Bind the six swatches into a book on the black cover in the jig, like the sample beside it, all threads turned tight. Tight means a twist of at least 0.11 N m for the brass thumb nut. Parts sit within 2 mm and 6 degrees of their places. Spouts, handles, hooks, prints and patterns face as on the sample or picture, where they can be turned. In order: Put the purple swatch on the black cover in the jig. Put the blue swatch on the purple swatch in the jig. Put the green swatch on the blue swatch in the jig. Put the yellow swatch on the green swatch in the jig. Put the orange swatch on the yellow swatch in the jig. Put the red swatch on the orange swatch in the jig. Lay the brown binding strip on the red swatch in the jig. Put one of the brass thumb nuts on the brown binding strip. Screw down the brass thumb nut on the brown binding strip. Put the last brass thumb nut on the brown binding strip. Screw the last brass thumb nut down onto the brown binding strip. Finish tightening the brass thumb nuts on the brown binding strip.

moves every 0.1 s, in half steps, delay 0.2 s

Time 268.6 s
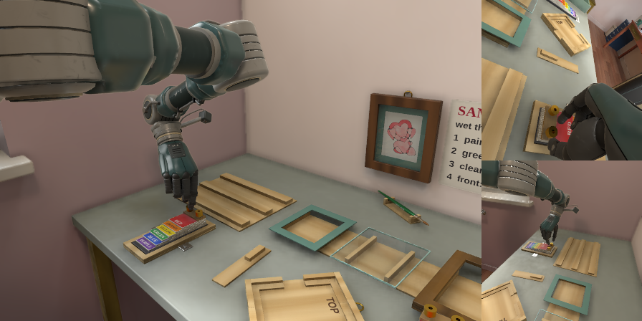C520 R467594443500600500544500410013t515527624i515567625m506543574r490541566l478539559e496513407

R464436509e483464512
R470454507500498500500e480466513
R481476502e484476510
R492490498e494494504
hold
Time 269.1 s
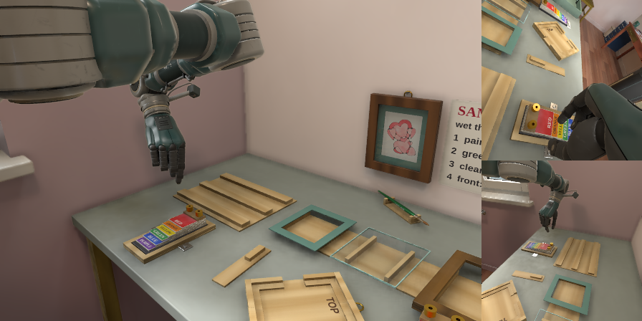C520 R461579445500600501545501410013t515527624i515567625m506543574r490541566l478539559e495504408

hold
hold
hold
R499500497
hold
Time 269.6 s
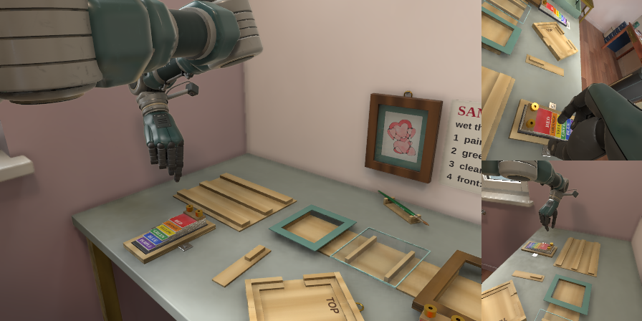C520 R460579445500600501545500410013t515527624i515567625m506543574r490541566l478539559e494503409

hold
hold
hold
hold
hold
